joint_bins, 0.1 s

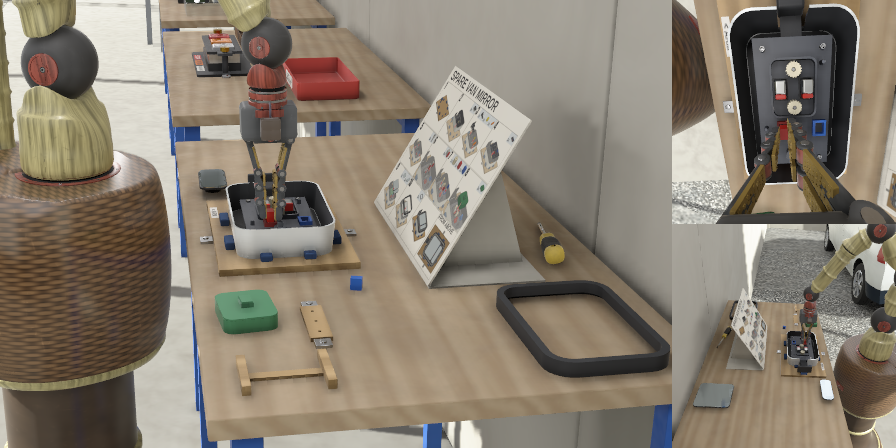R joints 45 -8 41 117 1 30 67, 292 -263 73, 0 0 -100, 92 -39 0, 11. Torso joints 229. Base. Camera -539 -1807 658, 50 80 -33, 85 -53 1

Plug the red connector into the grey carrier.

128 129 129 128 128 127 128 0 128 128 128 128
